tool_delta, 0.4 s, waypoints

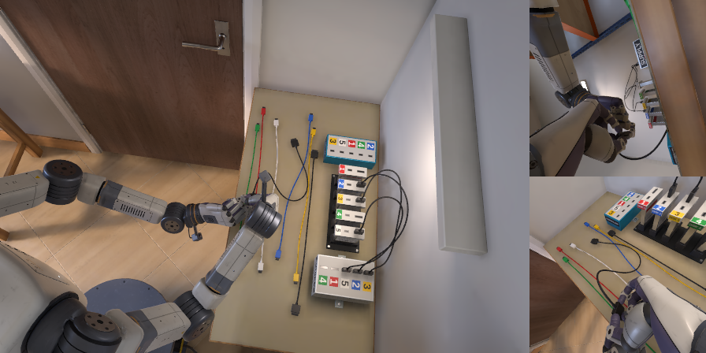R 4 1109 422, -59 68 43, 81 52 29, 10, tips 18 30 107, 18 65 108, 6 45 63, -10 43 56, -22 42 51. L -4 1109 409, 78 3 62, -56 48 68, 0, tips 16 -36 123, 16 -58 124, 6 -45 63, -9 -42 57, -22 -41 52. Base. Camera 2000, 4 91 40, 100 -4 0

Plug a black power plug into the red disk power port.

R500500500500500500490t499507497i502491496m500500499r500500500l500500500 L498500502500500500499t499498499i499501500m500500500l500500500 B500500500
